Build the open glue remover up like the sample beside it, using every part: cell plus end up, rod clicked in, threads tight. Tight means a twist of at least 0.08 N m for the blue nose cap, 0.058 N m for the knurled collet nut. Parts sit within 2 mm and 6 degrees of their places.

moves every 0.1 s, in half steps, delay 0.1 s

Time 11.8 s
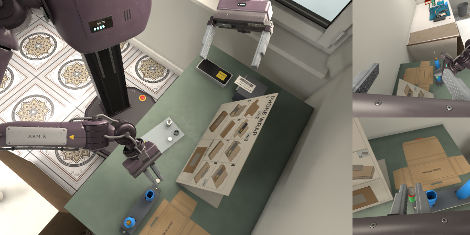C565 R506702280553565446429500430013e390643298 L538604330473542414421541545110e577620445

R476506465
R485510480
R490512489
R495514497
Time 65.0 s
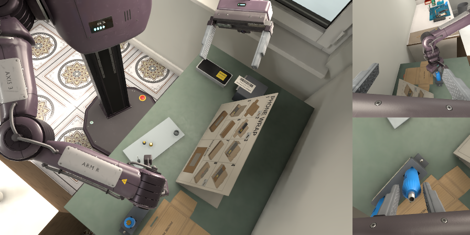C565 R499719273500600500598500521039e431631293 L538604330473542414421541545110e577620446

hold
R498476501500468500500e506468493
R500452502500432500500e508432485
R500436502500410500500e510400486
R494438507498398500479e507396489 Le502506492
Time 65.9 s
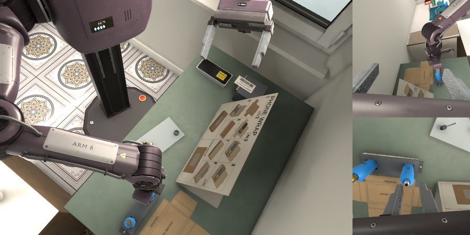C565 R499705277506600497532501595020e427607288 L538604331473542413421541545110e577620446

R492516554474402479500e446492494
R494516554470404480500e453496496
R494518556463406482500e461498498
R491518558459406483500e465502499
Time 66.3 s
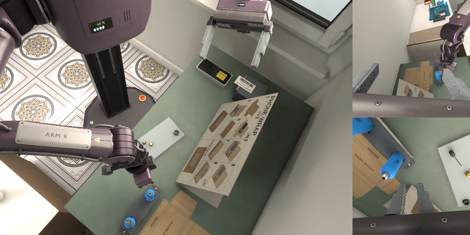C565 R498708286524597491468516593018e415605287 L537604330473542414421541545110e577620445

R491518558454408486500e463522499
R492516556449410489500e473522499
R490518557446410494500e496506501
R490518557443410498500e515500498
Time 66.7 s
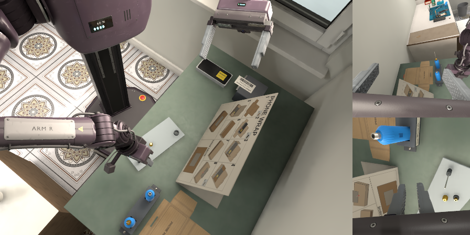C565 R497712300545588484419548533018e408607287 L538604330473542414421541545110e577620446

R490516557438414499500e529496499
R489516559438418501500e546500499
R491514551442428502500e521528499 Le501504496
R493514544446438501500e489556501
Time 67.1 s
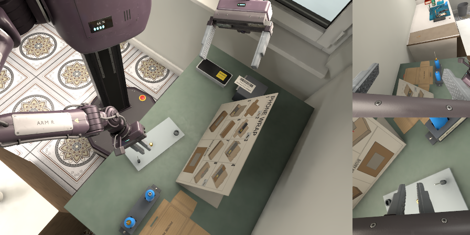C565 R494716313557579479422545455018e414607287 L538604330473542414421541545110e577619446

R490514541450444502500e474570504
R491516535450448502500e475572508
R494522533448448501500e480578513
R495534528459460500500e483580518
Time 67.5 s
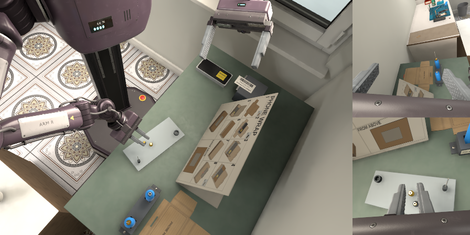C565 R493719321565573477447521418018e410620288 L538604330473542414421541545110e577620446

R497552520480480499500e482576522
R497556512e481566524
R497546505e480550522
R498530501e486532515
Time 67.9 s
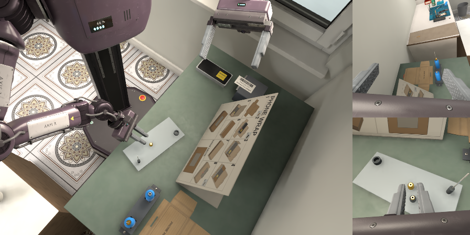C565 R493730326569568476467500405018e407637292 L538604330473542414421541545110e577619446

R498512500e494514507
hold
hold
hold
hold
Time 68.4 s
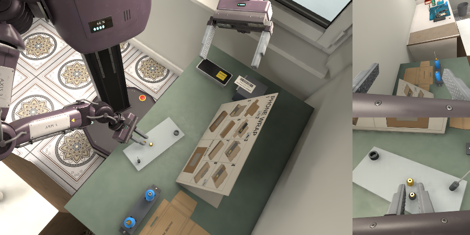C565 R492734326570568476467500405018e404641294 L538604330473542414421541545110e577620446

R498508501
R498518501e496516509
R498520500e491520512
R498516500e491516510
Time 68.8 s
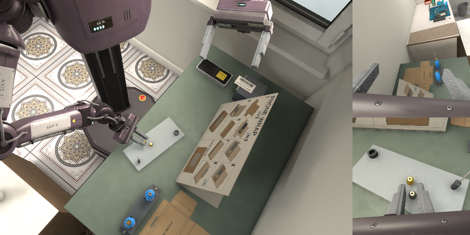C565 R492737326570568476467500405018e404642295 L538604330473542414421541545110e577620446

R498508501e494510507
Le502506492
hold
R500498502500500500488
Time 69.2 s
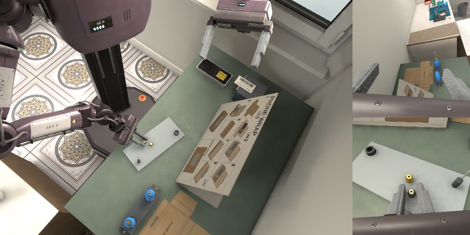C565 R492738326570568476467500405018e403645296 L538604330473542414421541545110e577620445

hold
R498500501
hold
hold
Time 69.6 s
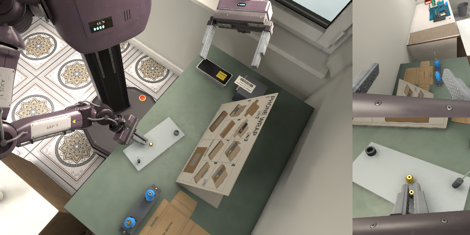C565 R493738326570568476467500405007e403645296 L538604330473542414421541545110e577620445

hold
R498500500500500500497
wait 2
R498474501e477494502
R498446500e449490506
R500426492500502500500e432486507
R502418478500504500500e436478506
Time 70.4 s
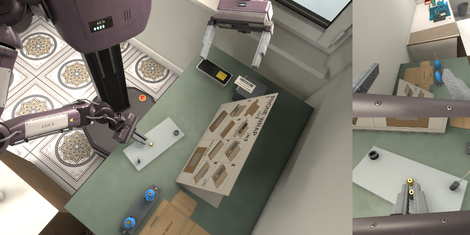C565 R493733326570568476467500405007e397644297 L538604330473542414421541545110e577620445

R507426442500514500500
R514438405500524502500
R517446387500528502500
R516450382500528500500
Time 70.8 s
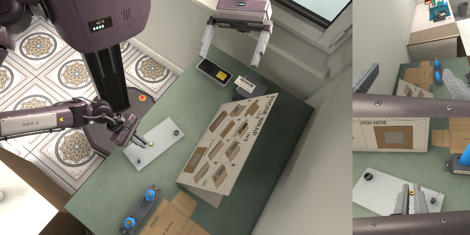C565 R494719317567568471460500408007e387637297 L537604331473542413421541545110e577620445

R516450382500530500500
R515448384500530500500
R513452394498526500500
R511460408498522500500e519486488
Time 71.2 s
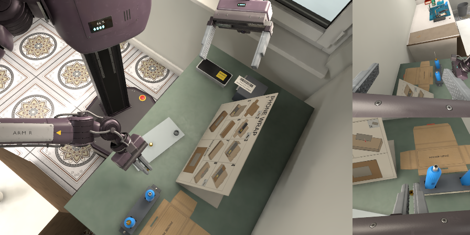C565 R498708291559568457441500419007e386631295 L538604330473542414421541545110e577620445

R509476434499516498500
R504492460500510498500
R500500484500506500500
hold
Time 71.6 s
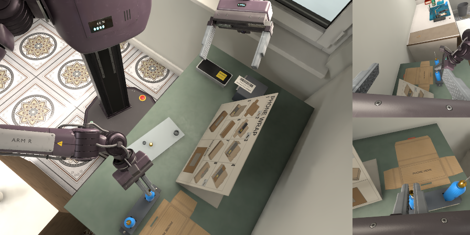C565 R500701272552568448429500429007e389630293 L538604330473542414421541545110e577620445

hold
hold
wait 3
R500500502
hold
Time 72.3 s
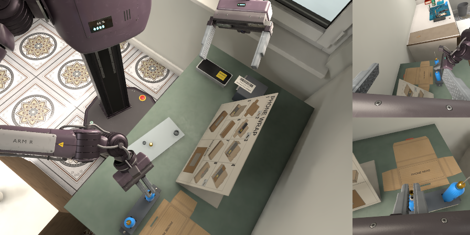C565 R500701271551568447428500430007e389630293 L538604330473542414421541545110e577620445

hold
hold
R498500501500500502500
R498506501500500506500
R500510500502500509500
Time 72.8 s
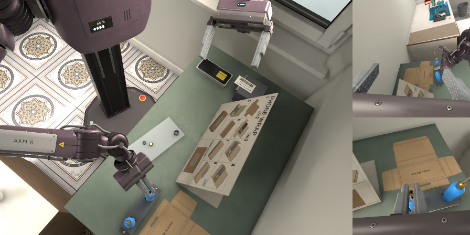C565 R500701272551568447429499430007e390630293 L537604330473542414421541545110e577620445

R500512500503500511500
R500510502503500511500
R498510501501500511500
R498510501502500509500
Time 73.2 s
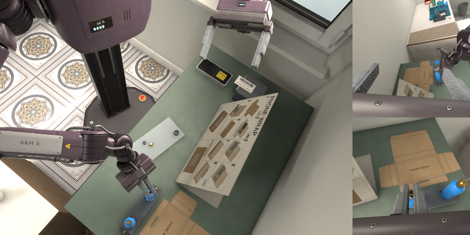C565 R501704271546573448429495430007e393631292 L538604330473542414421541545110e577620445

R498508501500500506500
R500508502
R498510501
R498508501
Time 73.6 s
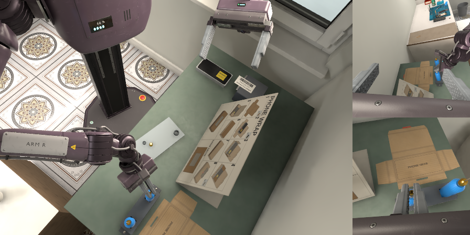C565 R501706272542575449429492430007e396632292 L538604330473542414421541545110e577620445

R498504501
hold
R498502501
hold
R498504501
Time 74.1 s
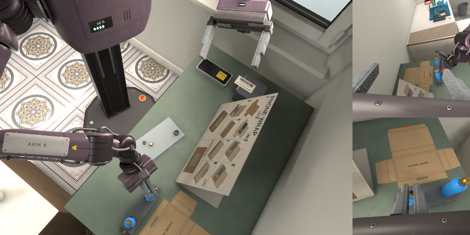C565 R501707272542575449429492430007e396633292 L538604330473542414421541545110e577620445

R496506501
R496508501
R498502500
hold
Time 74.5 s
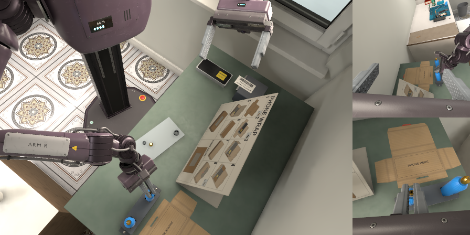C565 R501709272542575449429492430007e396633292 L538604330473542414421541545110e577620445

hold
hold
R498500500500500500512
hold
R500498502
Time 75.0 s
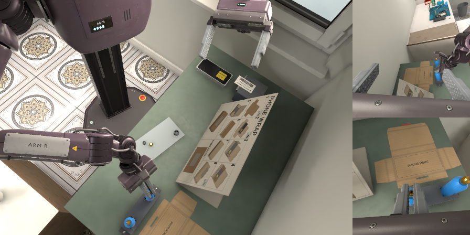C565 R501709272542575449429492430007e396633292 L538604330473542414421541545110e577620445

hold
R498498501
hold
hold
hold
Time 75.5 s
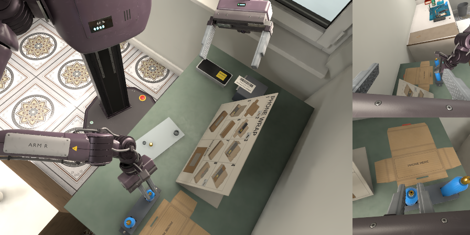C565 R501709272542575449429492430019e396633292 L538604330473542414421541545110e577620445

R499476506
R498458516500498500508
R498476549501490496500
R497510586501480494500
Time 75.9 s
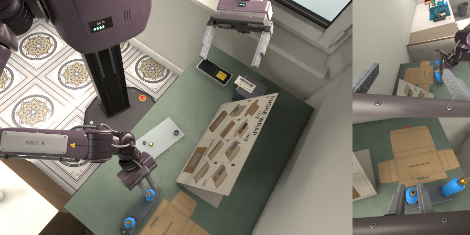C565 R501704274543575450430492429019e396632292 L538604330473542414421541545110e577620445

R496532606502476492500
R495542610500476492500
R496550606500478492500e505514503
R497556602500478492500
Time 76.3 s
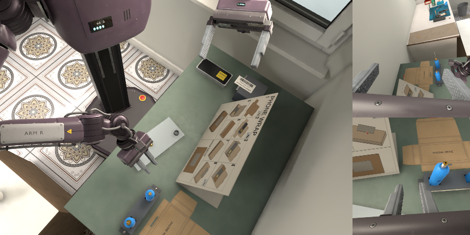C565 R500710294554573458442496419027e392634294 L537604330473542414421541545110e577620445

R498560598499478489500
R497564594499480489500
R496558580498484491500
R497552561500488494500e524544519
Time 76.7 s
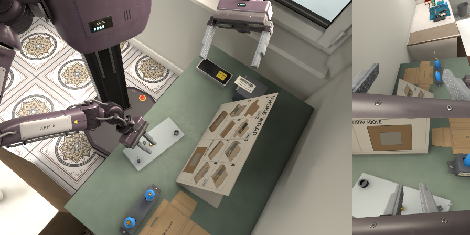C565 R500725318565569468457499410027e398640295 L538604330473542414421541545110e577620445

R497544536499492496500e507542522
R497534514e502528517
R498518501
hold
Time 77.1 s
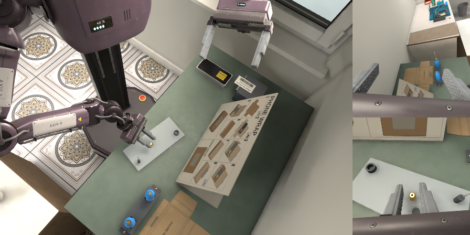C565 R500734324568567471461499408027e401649299 L538604330473542414421541545110e577620445

hold
hold
R498510501
R498522501
R498524501
